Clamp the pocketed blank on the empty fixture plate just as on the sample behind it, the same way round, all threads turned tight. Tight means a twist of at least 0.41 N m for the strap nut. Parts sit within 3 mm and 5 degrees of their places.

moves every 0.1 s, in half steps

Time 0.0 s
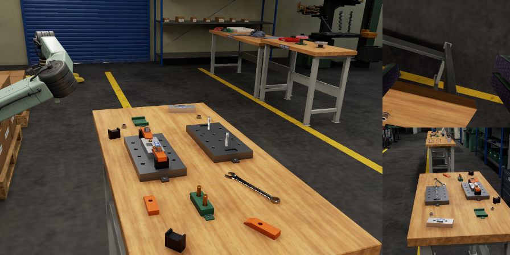C520 R355603606500600500441500581120e393562527

hold
B503500498
B511502494
B523503487
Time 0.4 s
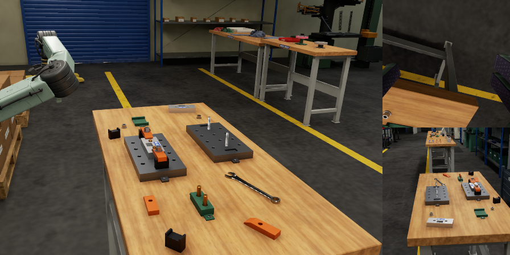C520 R358603607500600500442500581120e395562527

B534504481
B545505476
B553506471
B560507467
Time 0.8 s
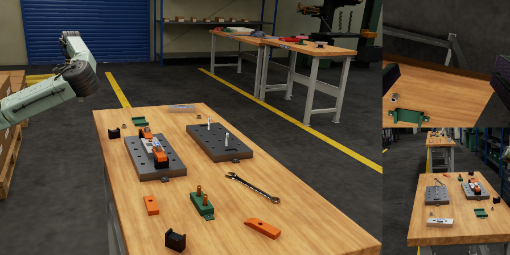C520 R379603612500600500447500585120e411562530

B565507464
B568507462
B569507462
B567507462
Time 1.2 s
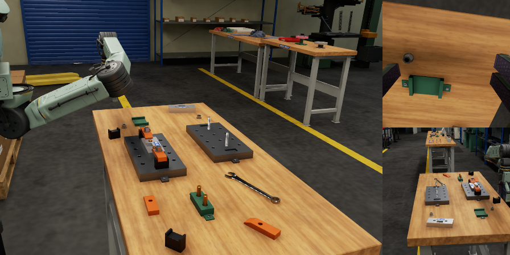C520 R419603618500600500458500591120e438562533

B563507465
B557506468
B550506472
B542505476
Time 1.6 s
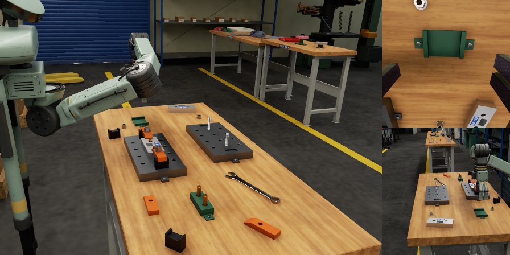C520 R449603620499600500466500594120e461562533

B532504482
B520502489
B509501495
hold
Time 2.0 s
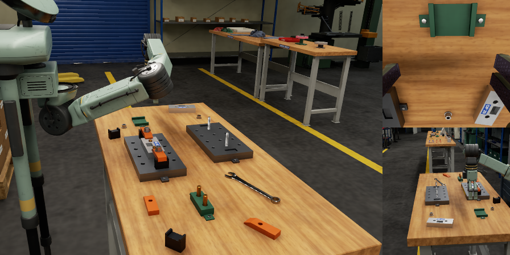C520 R459604619499600500469500595120e471562532

hold
hold
hold
hold
hold
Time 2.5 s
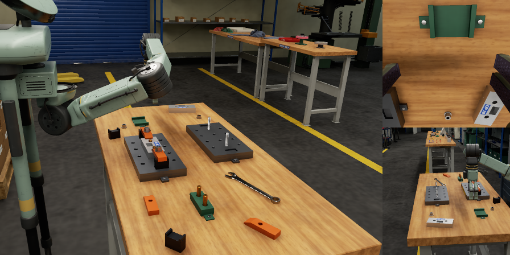C520 R459603619500600500469500595120e470562532

R508500473500504500460
R518500443500510500460
R529500408500518500460
R534500389500522500500
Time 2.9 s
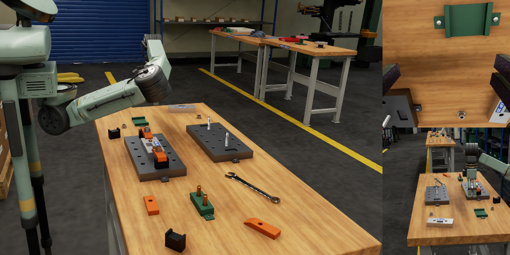C520 R462603609500600500476500597120e469563521

R539500376499522502500
R539500371499522502460
R539498371498524499460e449516386
R541500372498524499460e427490388
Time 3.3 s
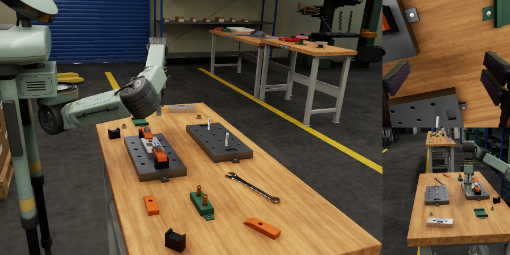C520 R470603582500600501492499600095e461568495

R541500372497524501465e422488397
R541500372497524501500e427506410
R538500373497522501500e419498420
R540500374498522499500e414490428
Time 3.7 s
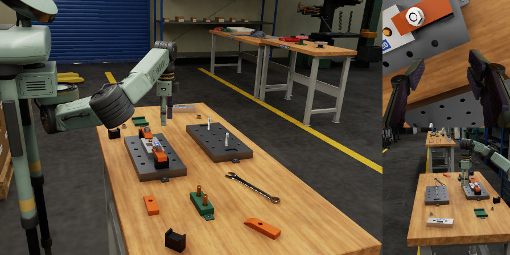C520 R478604555499600501509499600059e444568475

R540498374498524499500e424500441
R541500372498524499500e425498450
R541500372498524499500e425488461
R539498371498524499500e437492469
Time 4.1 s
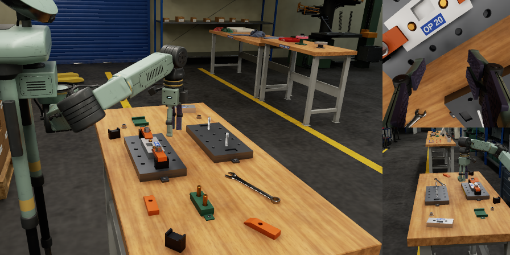C520 R486603528500600500526500597060e428566464

R539498371500524500500e452508473
R541502372500524500500e464514477
R541502372498524499500
R539500376498522499500
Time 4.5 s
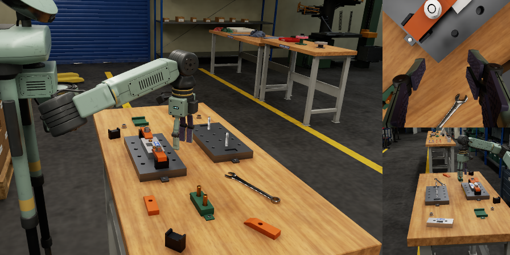C520 R494603501499600501543499590060e419569459

R541500376498522499500
R539502376498524499500
R541504372498528499500
R540508380498530499500
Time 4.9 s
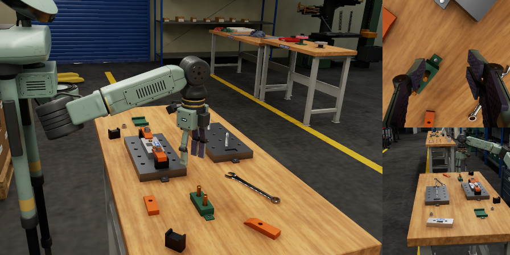C520 R501603478499600501556499583060e418571458

R531514407496520499500
R521516440496510499500
R513510471
hold
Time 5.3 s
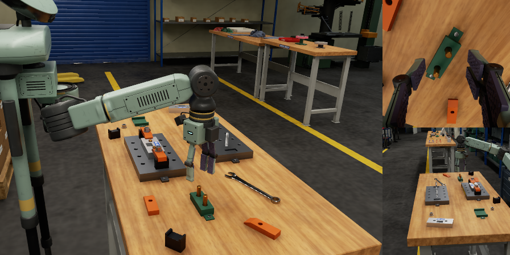C520 R507606459500600501566500575060e421572459

hold
hold
R500522504500500500467e492494499
R500544506e484494496
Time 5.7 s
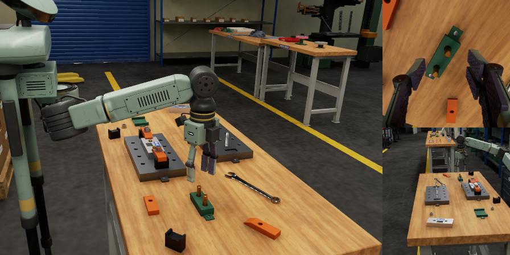C520 R507608460500600500566500575058e420571459

R498554506e486506492
R500550504
R502540501
R500526500500500500464
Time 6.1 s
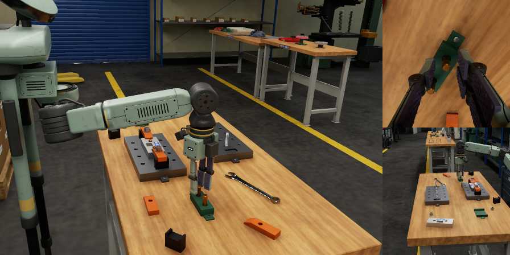C520 R507618461500600500566500575027e419574457

R498512499
hold
hold
hold
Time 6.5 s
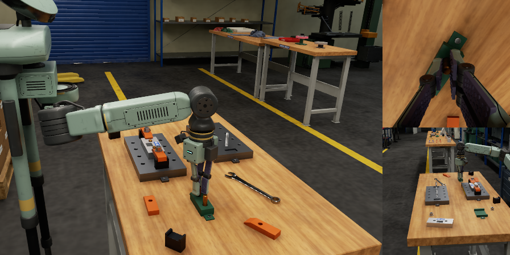C520 R507620460500600500566500575009e418575457

hold
hold
hold
R500496500
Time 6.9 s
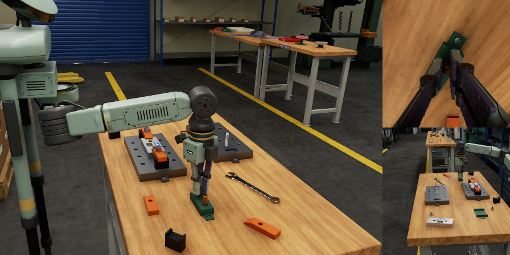C520 R507620460500600500566500575009e418575457

R500474500
R502448507
R510432540
R517430577
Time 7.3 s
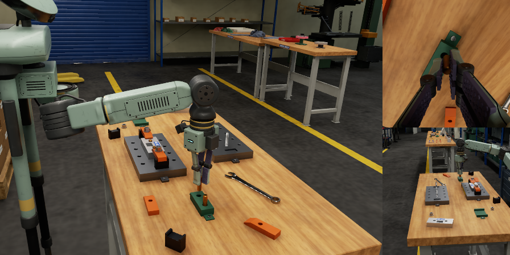C520 R507612462500600500566500575009e420570459

R524444606
R527458620
R530468623
R529472627
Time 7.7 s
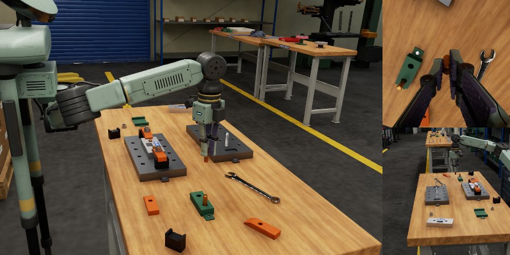C520 R513601487500600500566501575009e429564466

R529474627
R527476624
R529476625
R529476627
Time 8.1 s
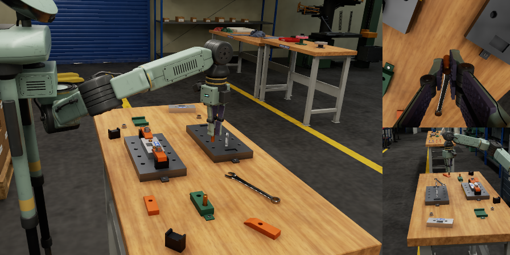C520 R519595514499600500566501575009e441560477

R530476629e556478573
R529482625e552480576
R529500625
R528526618
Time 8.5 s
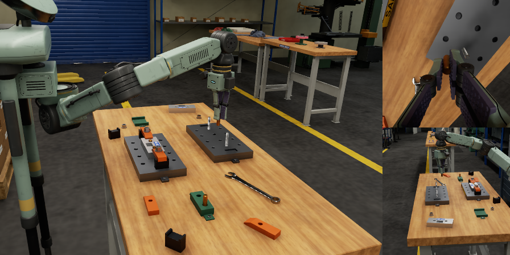C520 R525592541499600500566501575009e454556493

R523562597501500498500
R516588570
R508584535
R502562511
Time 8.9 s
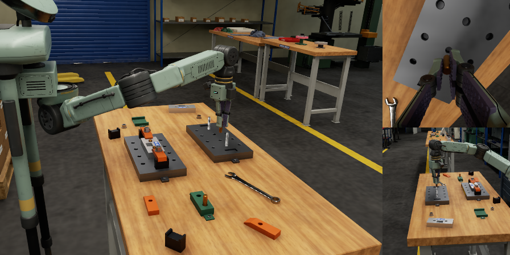C520 R529607556500600499566501575009e461563500

R499534502
R500510500
hold
hold
R500502500
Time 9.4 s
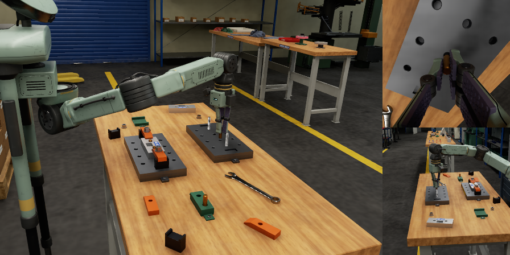C520 R529612557500600500566500575009e462565499

R500506500
R500510500
R501510498
R501510498
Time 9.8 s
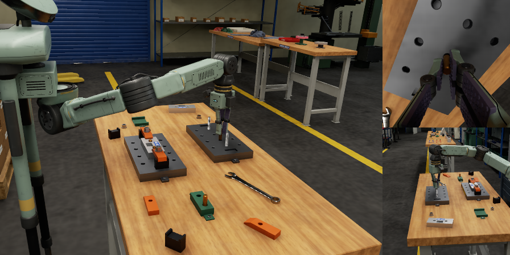C520 R529613557500600500566500575009e462565498

R500512500
R500512500
R498512499
R500512500
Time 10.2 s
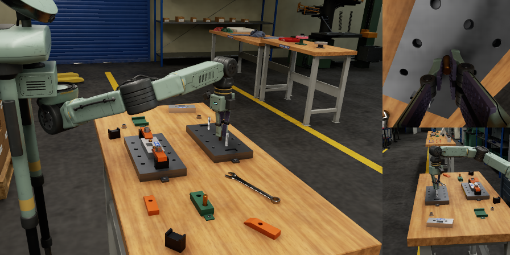C520 R529616557500600500566500575009e462567498

R501512498
R501510498
R498506499
hold
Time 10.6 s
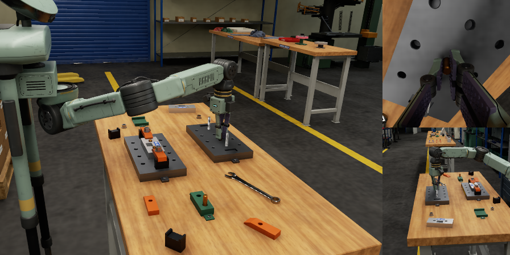C520 R529618557500600500566500575009e462567497

hold
R501502498499500502517
hold
hold
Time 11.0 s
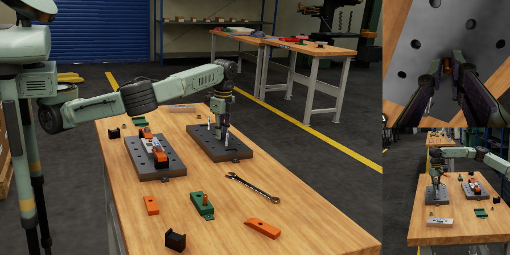C520 R529618556500600500566500575016e462568498

hold
hold
hold
R499492502
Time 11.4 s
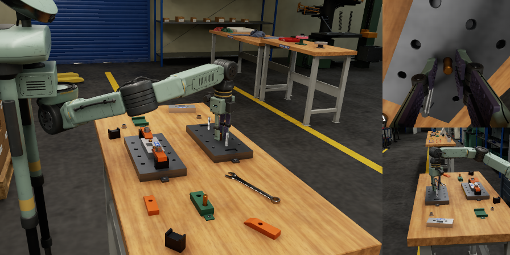C520 R529618556500600500566500575026e462568498

R500468500
R498440495
R495414474
R490406447500500500504
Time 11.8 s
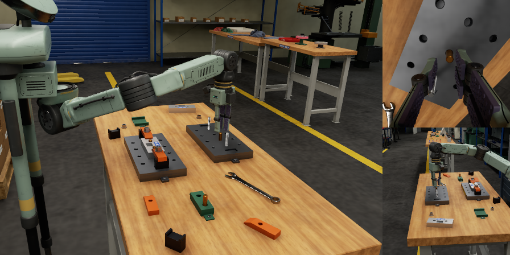C520 R529607555500600500566500575026e460563498

R485438411
R481476383
R480502373
R480510368
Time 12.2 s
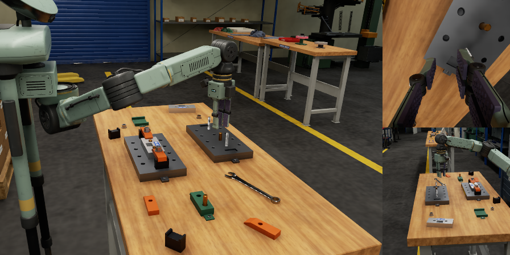C520 R525599532500600500566500575030e451560486

R479512370e441506435
R478514367
R478512367
R478512372
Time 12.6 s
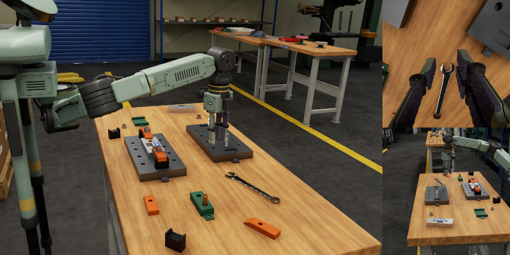C520 R520601505500600500566500575030e439562473

R478512367
R477512369
R479512370
R479512370
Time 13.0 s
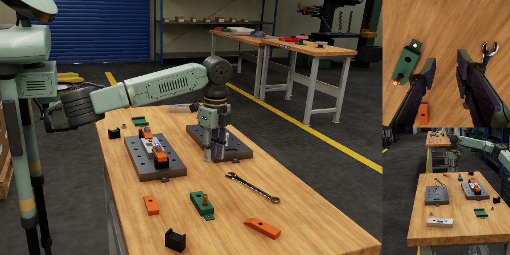C520 R516604477500600500566500575030e429566465

R480512374
R479512381
R485510406
R490506436
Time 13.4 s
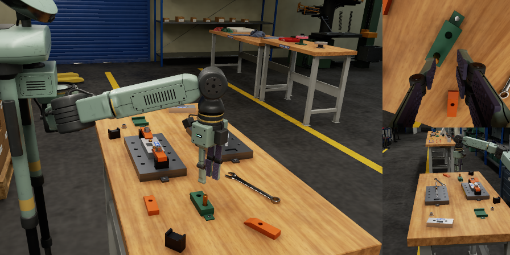C520 R511606453500600501566500575030e425569462

R496502471
hold
hold
R499504502500500500496
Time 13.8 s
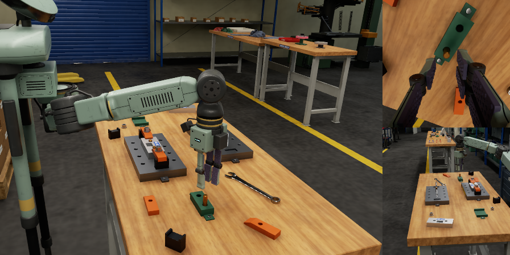C520 R511606449500600500566500575030e425569462

R499522502
R500542500
R500552500498500499500
R500550500
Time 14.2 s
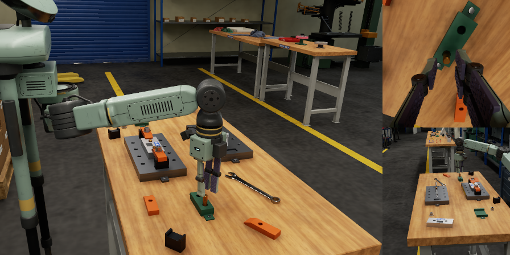C520 R511613449500600500566500575026e424572460

R500540500
R502526501500500500474
R500512500
hold
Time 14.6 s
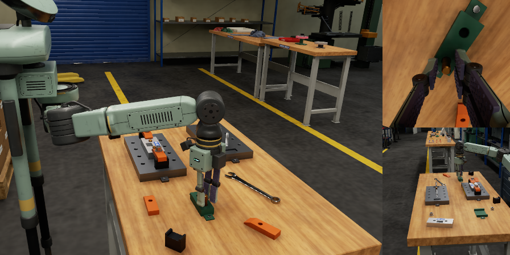C520 R511620449500600499566501575021e423575459

hold
hold
hold
hold
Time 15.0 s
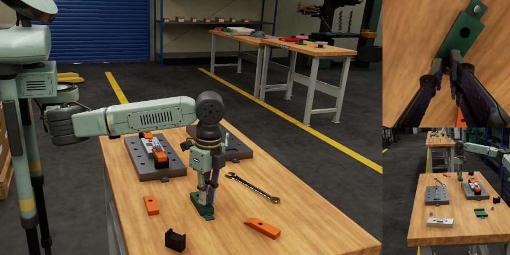C520 R511620449500600499566500575009e423575458

hold
R500494500
R499472502
R501446509
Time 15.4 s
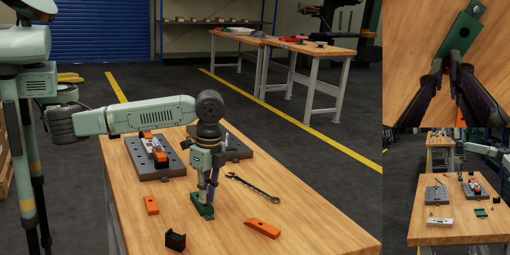C520 R511619449500600500566500575009e423574459

R505432543
R509436583
R513454616
R515478628
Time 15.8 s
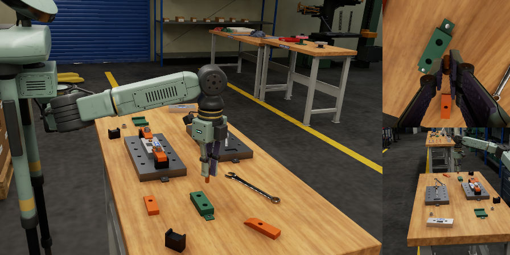C520 R512605464500600499566501575009e425567462

R514488636
R514490636e530480527
R514488636
R515490639
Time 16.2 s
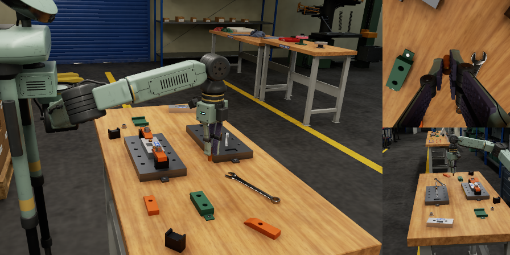C520 R515603489500600499566501575009e432563468

R516490637
R515490634
R514488636
R513488638
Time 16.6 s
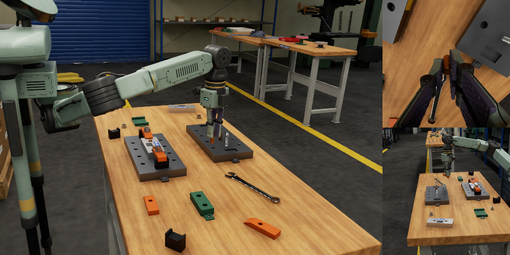C520 R519600522500600499566501575009e443560478

R515490634
R515488634
R514490636e550486581
R514498632e547490584
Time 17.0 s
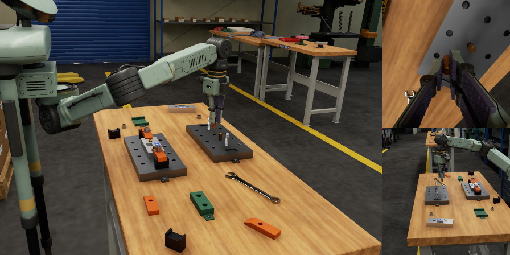C520 R522598550499600499566501575009e455558495

R513528616
R510558596
R506568556
R502560522503500499500
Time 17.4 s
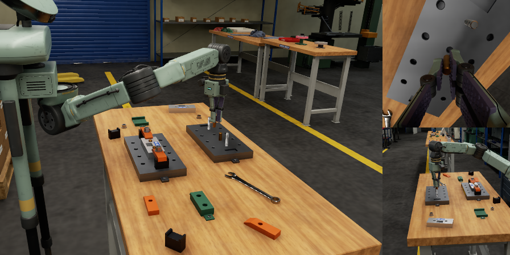C520 R524606570499600499566501575009e463561506

R501536503
hold
hold
hold
hold
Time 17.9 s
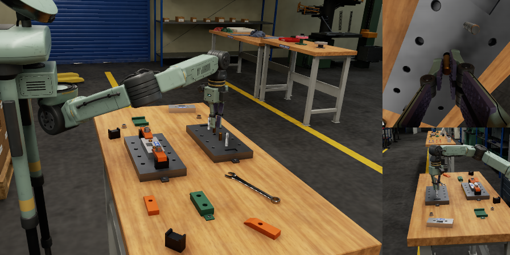C520 R524612571500600500566500575009e464563505

hold
R500502500
R500504500
R500508500
R500510500
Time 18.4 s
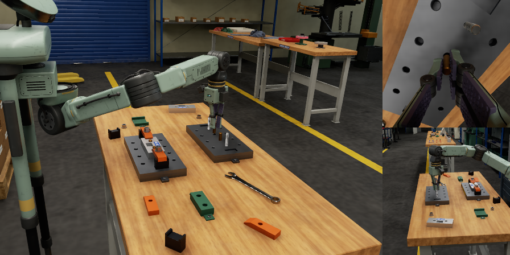C520 R524613571500600500566500575009e464563505

R500512500
R500512500
R500512500
R498512499
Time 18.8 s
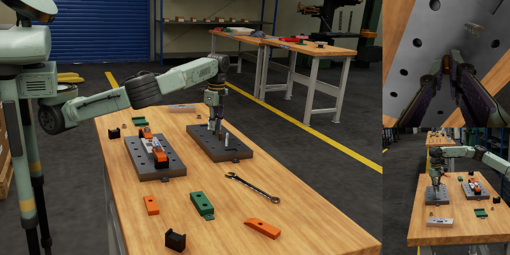C520 R524615571500600500566500575009e464565505

R500512500
R500512500
R500510500
R500506500
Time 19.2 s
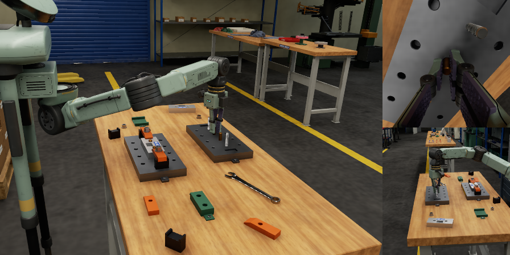C520 R524618571500600500566500575009e465566504

hold
hold
R500502500500500500517
hold
hold
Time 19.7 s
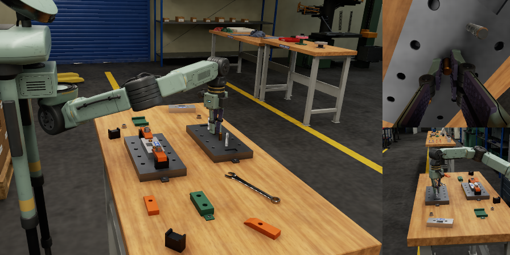C520 R524618571500600500566500575014e465566504

hold
hold
hold
R500494500
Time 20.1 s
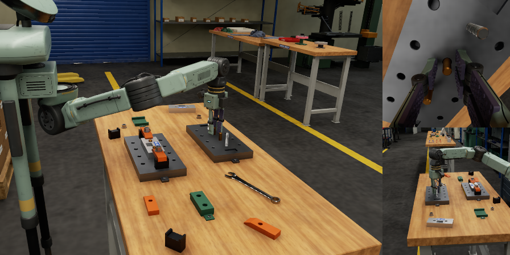C520 R524618571500600500566500575026e465566504

R500472500500504500500
R499446502500514500500
R495422513500542500500
R490414532500566500540e499468536
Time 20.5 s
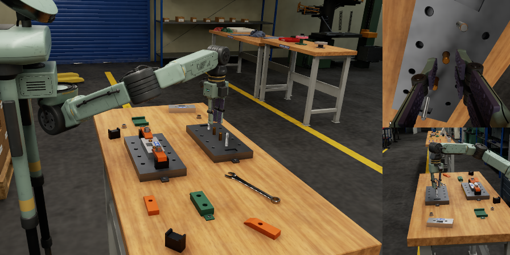C520 R524605573500600500580500559026e463561507

R481436561500578500540e507476550
R475466589500580500540
R469494608500576500540e518496569
R464506617500574500540e521508572
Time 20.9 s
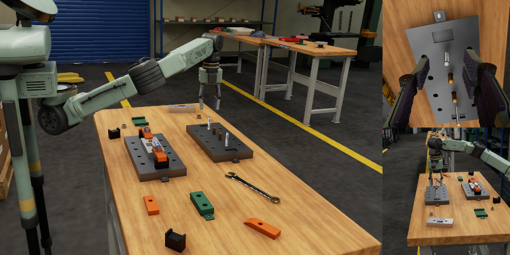C520 R518599592500600500600500507053e466557519

R463516619500574500536
R466516616501572498500
R466514617501572498500e510510585
R465514619502572501500e510520592
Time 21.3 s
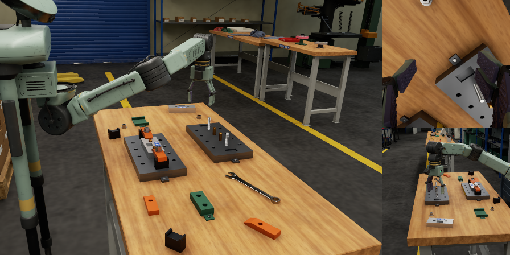C520 R511602617500600499590500456085e469558537

R465516619502572501500
R464514617501572498500
R464512617501572498500
R463514619503572499500
